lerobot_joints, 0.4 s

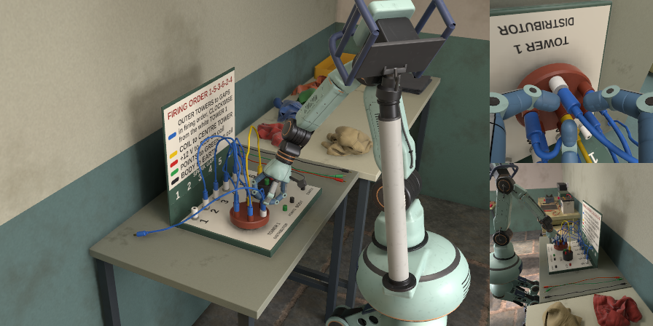R joints 5 0 134 53 34 -105, 356 76 115, 24 41 -88, 51 72 47, 28, tips 0 -22 133, 19 11 132, -20 9 133. Torso joints 193. Base. Camera -289 1432 1048, 41 -78 -47, -88 -47 0
{"j1.pos": 5.1, "j2.pos": 0.3, "j3.pos": 134.4, "j4.pos": 53.1, "j5.pos": 33.8, "j6.pos": -105.1, "grip.pos": 20, "thumb_x.pos": 0.0, "thumb_y.pos": -21.9, "thumb_z.pos": 132.9, "index_x.pos": 19.1, "index_y.pos": 11.1, "index_z.pos": 132.5, "middle_x.pos": -20.2, "middle_y.pos": 8.9, "middle_z.pos": 132.6, "t1.pos": 193.3, "forward.pos": 0.0, "left.pos": 0.0, "turn_left.pos": 0.0}

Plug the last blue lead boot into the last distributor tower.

{"j1.pos": -5.9, "j2.pos": 2.1, "j3.pos": 125.3, "j4.pos": 12.9, "j5.pos": 37.7, "j6.pos": -55.0, "grip.pos": 19, "thumb_x.pos": 0.0, "thumb_y.pos": -21.8, "thumb_z.pos": 132.9, "index_x.pos": 18.9, "index_y.pos": 10.9, "index_z.pos": 132.3, "middle_x.pos": -18.4, "middle_y.pos": 8.4, "middle_z.pos": 132.2, "t1.pos": 193.3, "forward.pos": 0.0, "left.pos": 0.0, "turn_left.pos": 0.0}
